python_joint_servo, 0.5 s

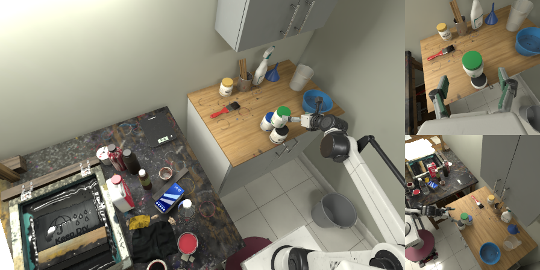R joints 35 -2 107 20 47 152, 595 -315 267, 70 -18 -69, -25 -97 0, 111. Torso joints 228. Base. Camera 241 457 1101, 45 -30 -84, -45 -89 7
arm.servo_j([0.603, -0.043, 1.874, 0.343, 0.822, 2.657])
arm.gripper.move(0.111)
torso.move(0.228)
base.move(0.000, 0.000, 0.000)

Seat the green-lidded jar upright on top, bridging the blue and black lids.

arm.servo_j([0.608, -0.062, 1.870, 0.348, 0.824, 2.650])
